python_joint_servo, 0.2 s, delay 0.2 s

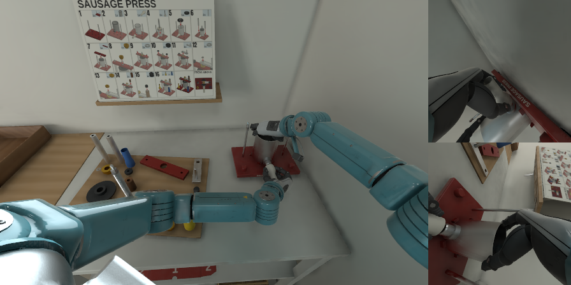R joints 83 -4 -83 40 85 -34 -66, 678 88 134, 64 1 -77, -1 100 0, 85, tips 15 -2 125, 22 98 126, 5 97 126. L joints 43 9 -68 83 -30 -59 -12, 594 37 46, 81 53 -26, -49 85 19, 24, tips 16 -27 124, 25 -66 126, 5 -66 125. Torso joints 346. Base. Head 27 41. Camera 129 38 550, 67 34 -66, 46 -89 0
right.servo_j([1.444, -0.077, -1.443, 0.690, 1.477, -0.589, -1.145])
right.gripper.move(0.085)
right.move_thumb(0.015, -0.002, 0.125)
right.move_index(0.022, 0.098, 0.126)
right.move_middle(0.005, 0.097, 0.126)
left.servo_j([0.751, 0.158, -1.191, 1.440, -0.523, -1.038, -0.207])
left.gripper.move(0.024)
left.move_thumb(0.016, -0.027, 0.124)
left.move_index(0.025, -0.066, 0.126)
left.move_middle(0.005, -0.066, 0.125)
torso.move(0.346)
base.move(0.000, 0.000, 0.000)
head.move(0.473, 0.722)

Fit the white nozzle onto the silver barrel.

right.servo_j([1.444, -0.084, -1.442, 0.679, 1.480, -0.591, -1.153])
right.gripper.move(0.070)
right.move_thumb(0.019, 0.053, 0.117)
right.move_index(0.020, 0.063, 0.126)
right.move_middle(0.006, 0.076, 0.124)
left.servo_j([0.767, 0.173, -1.184, 1.424, -0.501, -0.994, -0.213])
left.gripper.move(0.009)
left.move_thumb(0.021, -0.068, 0.104)
left.move_index(0.020, -0.040, 0.115)
left.move_middle(0.005, -0.048, 0.116)
head.move(0.472, 0.722)
